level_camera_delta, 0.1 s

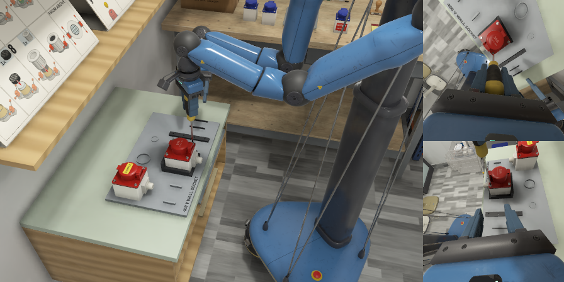R -60 862 1105, -8 64 -76, -99 0 11, 47. L -71 791 963, 0 100 0, -47 0 88, 30. Base. Camera 1025, -1 69 72, 100 1 0

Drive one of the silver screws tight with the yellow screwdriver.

R501500500 L501499499500448500470 B500500500
